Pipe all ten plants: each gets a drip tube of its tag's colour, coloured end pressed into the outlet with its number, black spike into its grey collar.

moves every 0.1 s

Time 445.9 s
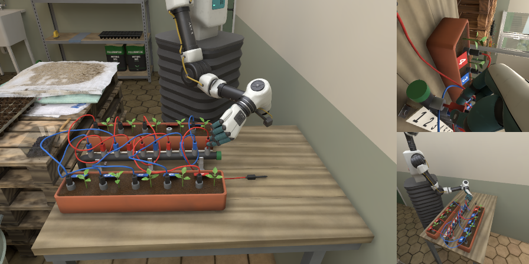C533 R512623423422562513486502401002t518535624i517557625m507546562r490543555l478542550e502594502

hold
hold
hold
R499502503500497500500
R498504504500494500500
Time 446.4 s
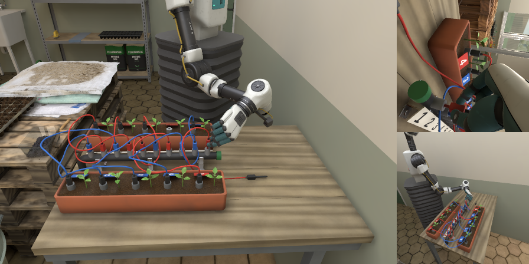C533 R512624423422562512487502401001t517535624i517558625m507546562r490543555l478542550e502595502

R499506505500492500500t501518493i503481492r500500501l500499501
R499508505500492500500t502521492i503478490
R499508505500491500500t503524490i503474488
R499506505501492500500t504527488i502471485
R498505505501495500500t507529486i504468483
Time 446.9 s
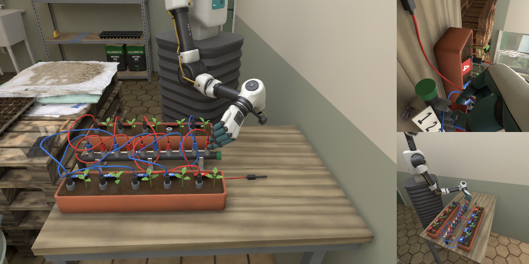C533 R512626424421562500501501400001t514536624i517558625m507546562r490543556l478542551e498597507

Rt508531486i506468483
Rt508531485
hold
hold
R499500502500500500500
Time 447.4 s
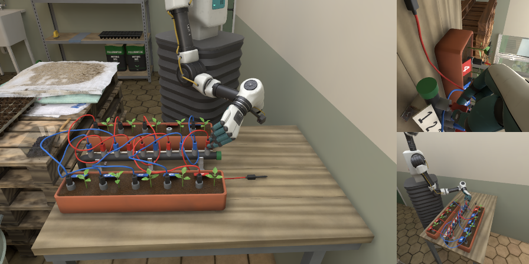C533 R512626424421562498503501400000t515536624i516558625m507546562r490543556l478542551e497597508

R500496501
R500496501
R500496501
Rt504524490i505475488r500500499
R501497501499500500500t504519493i504480492l501501499
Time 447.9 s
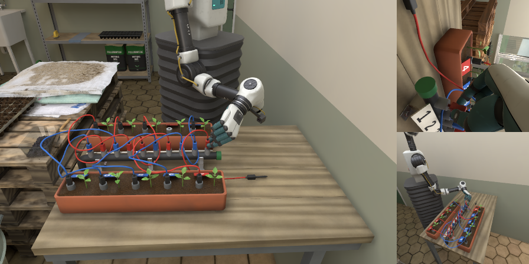C533 R512625424421562499503502400001t517536624i516558625m507546562r490543556l478542551e497597508

R501497501t503522492i504477490
Rt503520492i502477490
Rt502521491i498474487
Rt503519493i501477490
Rt503514495i502484494
